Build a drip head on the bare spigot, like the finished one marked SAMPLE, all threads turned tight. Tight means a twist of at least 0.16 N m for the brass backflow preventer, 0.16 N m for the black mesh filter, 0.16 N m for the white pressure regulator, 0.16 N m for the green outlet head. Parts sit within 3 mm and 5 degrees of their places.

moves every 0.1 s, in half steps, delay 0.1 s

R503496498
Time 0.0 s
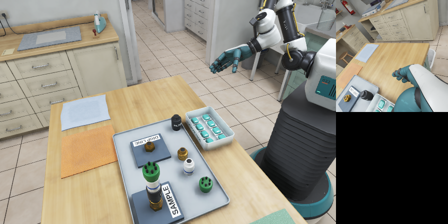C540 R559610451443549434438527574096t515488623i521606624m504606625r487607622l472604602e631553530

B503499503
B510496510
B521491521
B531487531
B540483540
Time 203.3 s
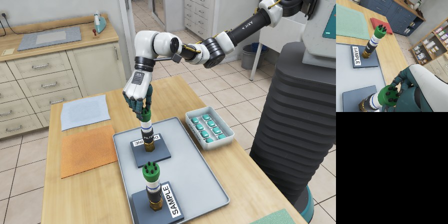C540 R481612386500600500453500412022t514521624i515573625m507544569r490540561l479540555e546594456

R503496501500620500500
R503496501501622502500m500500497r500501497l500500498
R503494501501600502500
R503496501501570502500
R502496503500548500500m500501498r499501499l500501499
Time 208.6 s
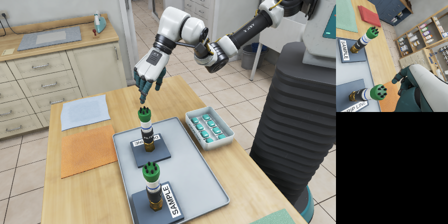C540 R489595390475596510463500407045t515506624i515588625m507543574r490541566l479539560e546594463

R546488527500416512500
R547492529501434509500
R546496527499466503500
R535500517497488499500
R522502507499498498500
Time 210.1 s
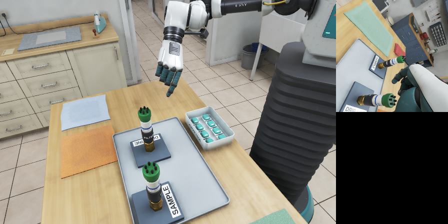C540 R501594397466594495515500401045t515506624i515588625m507543574r490541566l479539560e540561497

hold
hold
hold
hold
hold
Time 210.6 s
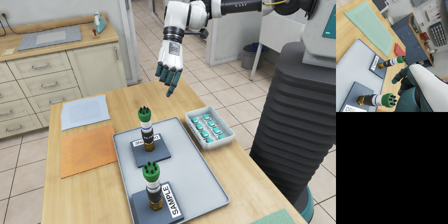C540 R501594397466594495515500401045t515506624i515588625m507543574r490541566l479539560e540561497

done
